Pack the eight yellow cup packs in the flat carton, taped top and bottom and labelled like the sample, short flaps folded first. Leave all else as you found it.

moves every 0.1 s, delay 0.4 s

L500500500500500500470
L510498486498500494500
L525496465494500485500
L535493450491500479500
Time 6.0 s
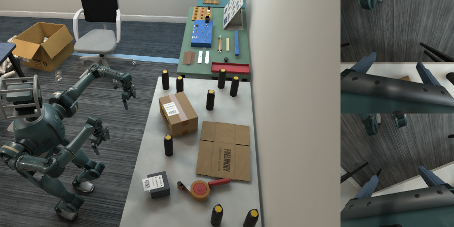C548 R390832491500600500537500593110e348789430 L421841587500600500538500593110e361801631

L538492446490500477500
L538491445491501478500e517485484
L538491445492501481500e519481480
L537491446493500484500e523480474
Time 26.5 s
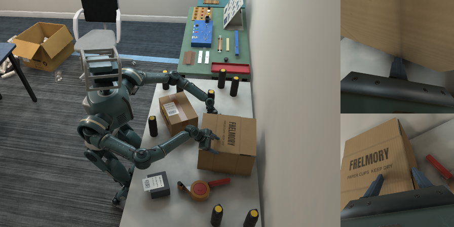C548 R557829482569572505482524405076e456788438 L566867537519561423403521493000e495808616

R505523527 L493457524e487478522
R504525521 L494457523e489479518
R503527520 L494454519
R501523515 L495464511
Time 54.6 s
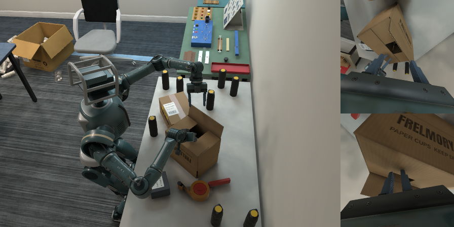C548 R523815486548576544412537530019e457789400 L529788524500588453600501503070e476763597

L504539502
L501543501
L497530497
L490513491
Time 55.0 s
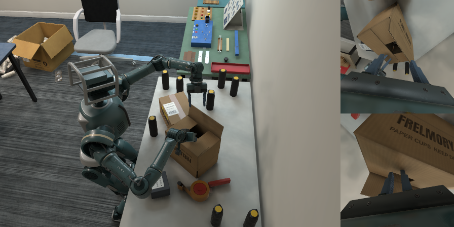C548 R523815486548576544412537530019e457789400 L529788524500588453600501503070e476763597

L486500486
L483495484
L482498482e499493499
L481502482
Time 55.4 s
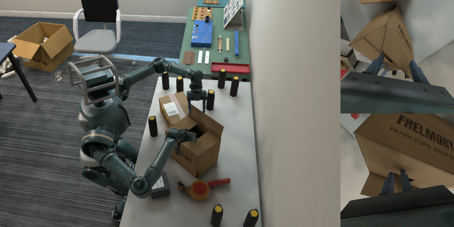C548 R523815486548576544412537530019e457789400 L528803523500588453600501503070e476770600

L481505482
L481510483
L482514483
L484518485
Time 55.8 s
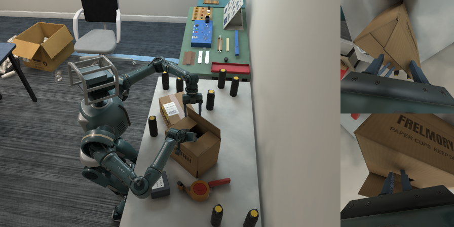C548 R523815486547576544412537530020e457789400 L521802517501589454600501504071e475769600

L486521487
L488524489
L490527491
L493527494
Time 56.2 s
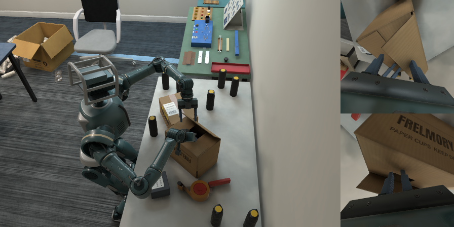C548 R523815486547577543412537530020e457789400 L515806511502589454600500504071e476769600

L496524496
L498517498
hold
hold
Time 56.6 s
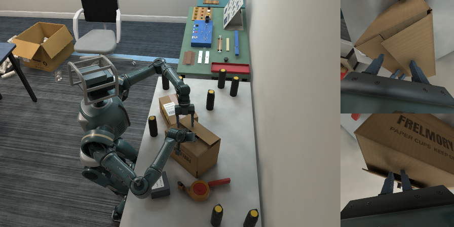C548 R522815486547577543412537530020e457789400 L511815507502588453600500504071e476772600

R504488498500500501540
R508473492499499500500
R518480478492490497500
R527503464484481494500
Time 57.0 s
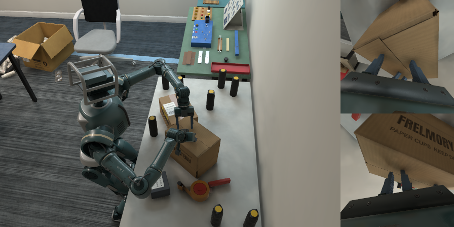C548 R522815486547577543412537530020e457789400 L510817507502588452600500503070e476774600

R530516459477472492500
R528518461474467490500
R526517464473463491500
R527520460472463492500
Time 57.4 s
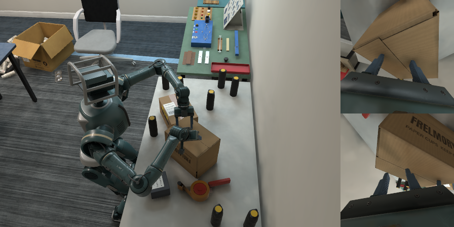C548 R527809480545579541411541519048e457786400 L510817507501588452600500503070e476774600

R529525456472462493500 L501514503
R530531454472462494500
R529538454472461495500
R525545458473460496500
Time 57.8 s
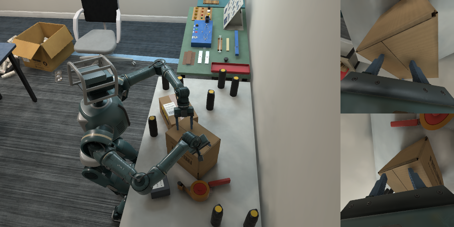C548 R537812466538586533422549462058e459785402 L510817506502587451600500504069e477774600

R519557466473459498500
R514572472475460500500
R507507497501501501500 L507504496500500501500
hold
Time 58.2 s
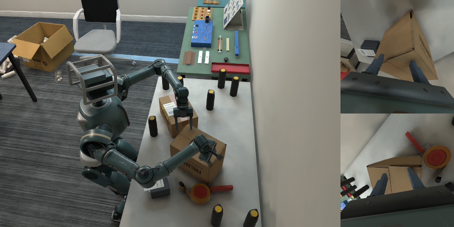C548 R546815453531593521462533414055e464782408 L509817505502587451600499502070e477774600

hold
R500510500500499499496
hold
hold
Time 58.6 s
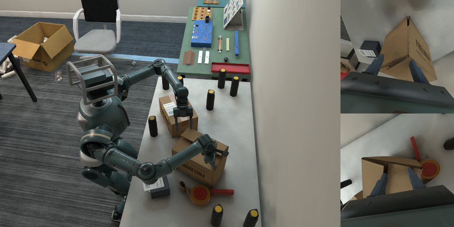C548 R549815451528595517479523405057e466780412 L510817505503586450600497502069e476774600

hold
R501508502501500501500
R501500502501500501507 L501498499
R501482502 L501482500
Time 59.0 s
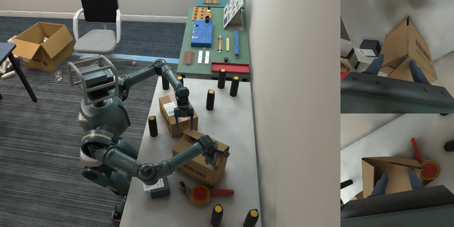C548 R549816450529594517480524405053e466780412 L510816505503587450600498502070e476774600

R493470502501498499492 L510472501
R476473500502492497500 L526476502498501500500
R460487500502486496500 L540487501497502500500
R451500500502482495500 L548496501496502499500
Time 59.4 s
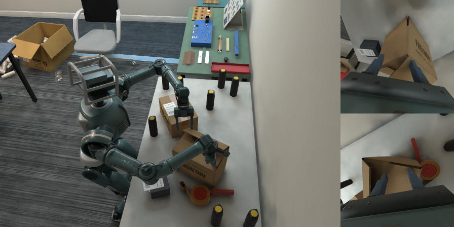C548 R549814451528594517480523405058e466780412 L510816505502587451600498502070e476774600

R446507502502480495500 L549501501496502499500
R443510502502479495500 L549505502496502499500
R443512502503479495500 L542512500496501498500
R444514502503479495500 L528526498497501498500
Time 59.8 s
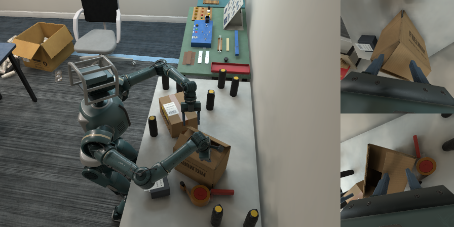C548 R541806451529593522490525404046e461778405 L520807506502586449600499501070e478772596

R452521503502480495500 L514536496
R467531504502483496500 L505541496499500499500
R483542505502487497500e480511491 L501534496
R495546505502490498500 L500523499
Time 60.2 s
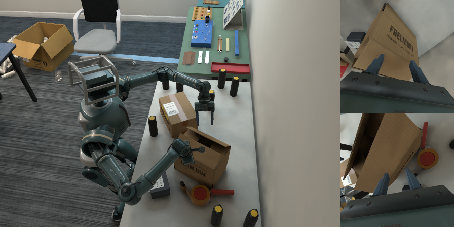C548 R515810451528590534524528407046e446783390 L540810506501582443600497498070e482776585

R500539504501493499500
R500521502 L500500500
hold
hold
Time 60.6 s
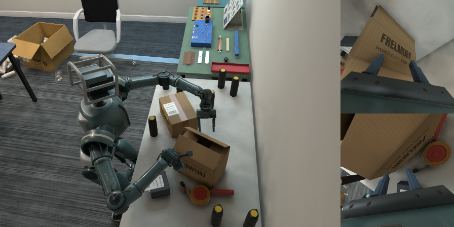C548 R504823453525587542545528415046e433788383 L542824504501581442600497497070e483783583

hold
hold
hold
R499500500 L499499501
hold
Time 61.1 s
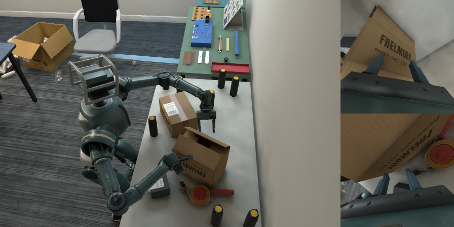C548 R504831454524587544549528418046e432791383 L542825504502581442600496497070e483784583

hold
hold
R503500506 L500500498500501500500
R506499512500501500500 L499499496500502500500
R507499513 L497499494
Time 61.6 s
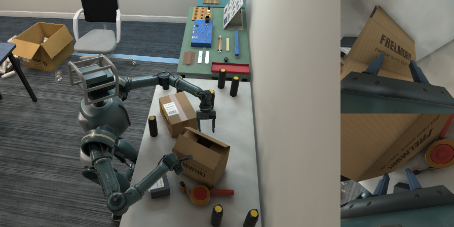C548 R503831454524587544549528418046e432791383 L542824504502581442600496497070e483784584

R505500509 L497500494
R503500504 L497500495
R502500504
R500500507500502499500 L496500499499501501500
R497500513501503499500 L496500503499502501500
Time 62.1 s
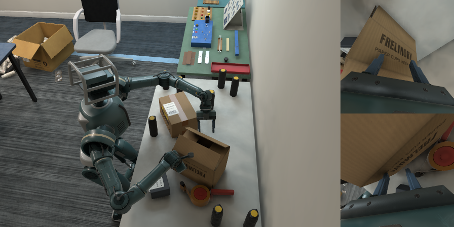C548 R505831457524587544548528417045e435792384 L542824503501582442600496495070e483784582

R494499518501504499500 L495501507499503501500
R492500521501504499500 L494501509499504500500
R491499524501505499500 L494501511499505500500
R490499526501506500500 L494501512499505501500
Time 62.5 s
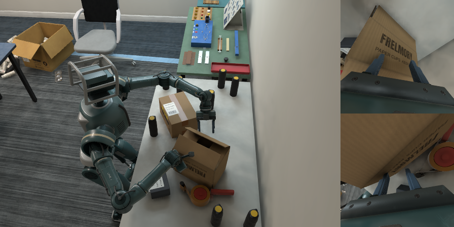C548 R505831458524587543548528417045e436792385 L541824504501582442600496495069e483783583

R489499527500506500500 L494501513500505501500
R489499527500506499500 L493502514500506501500
R489499527501506499500 L493502514499506501500
R490499526501506499500e516499511 L494502514499505501500
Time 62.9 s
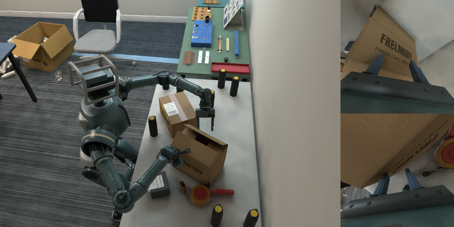C548 R502831465526587542544528414045e438792386 L540824509498582442599495490069e482784586

R491500525501505499500e516498511 L494502512500505500500
R492500522501505500500 L494502511500505500500
R494500519501504500500 L495503509500504501500
R495499515501504499500 L496503507500503501500
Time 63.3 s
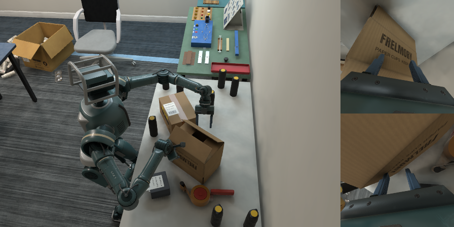C548 R497831475529587539537528411045e443793389 L539824515493581442598495482069e481785590

R496499507 L499503505
R496499500 L502503505
R493500494500500500500 L506503506
R490500492 L509501508
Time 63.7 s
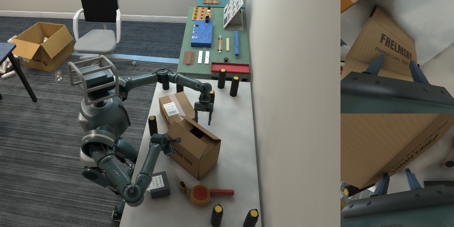C548 R493831484532587538531528409045e449792393 L537824521490581443597495476069e480785593

R493500493 L507500506
hold
hold
hold
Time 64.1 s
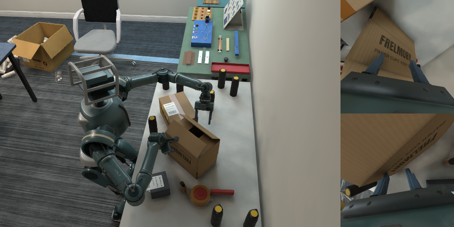C548 R490831485533587537530528409046e449793393 L538825523488581443596496474070e480786593

R501474499498502501514 L500475502501497500530
R505449495497504503500 L500449502502494500500
R520447484495505503500 L498434502503493500500
R536465471495506504500 L495440499503493501500
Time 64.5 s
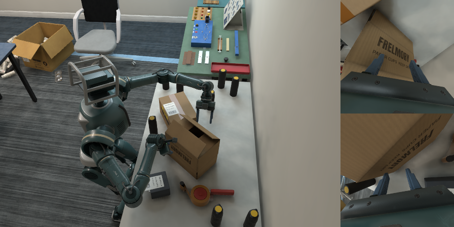C548 R488831483533587537530528409046e447792391 L540825525488581443596496474070e480785592

R548482462495506503500 L485450488503492501500
R552493459495505503500 L471463477503491501500
R553499459495505502500e506496505 L459481468503492501500
R554501459495505502500e510494509 L455496463503493501500
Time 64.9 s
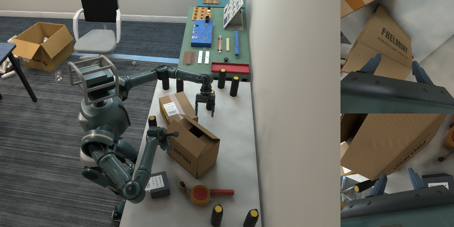C548 R492815480532589532525525406060e450785393 L540808525492583444598496480088e480777592

R555502458494506502500e513494512 L453503460503493501500
R554503457494506502500 L455504463502493501500
R554502457495505502500 L471501477
R553506458495505502500 L489501492
